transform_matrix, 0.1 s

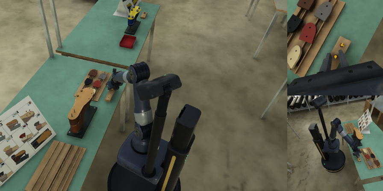R 465 -248 36, 40 -25 -88, -51 -86 1, 25. Base. Camera -262 831 1318, 28 -64 -72, -88 -48 8
matrix: 0.759 -0.515 0.399 0.465 -0.452 -0.857 -0.246 -0.248 0.468 0.006 -0.884 0.036; gripper: 0.025
base: 0.000 0.000 0.000

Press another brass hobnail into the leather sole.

matrix: 0.759 -0.515 0.399 0.466 -0.452 -0.857 -0.246 -0.248 0.468 0.006 -0.884 0.037; gripper: 0.000
